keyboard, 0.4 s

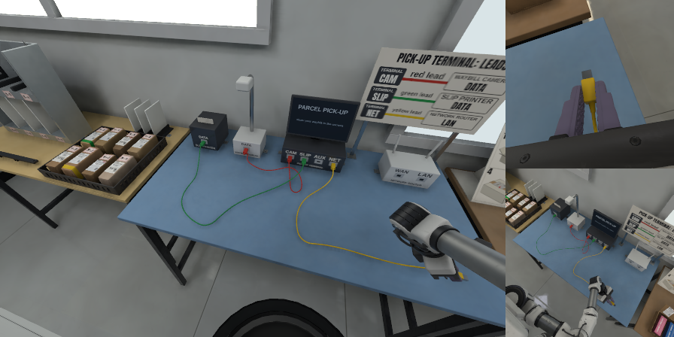R 510 551 191, 69 67 -26, -35 0 -94, 15. Base. Camera 626, 0 69 72, 100 0 0

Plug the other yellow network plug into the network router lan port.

> x7 B 2 -64 0.0
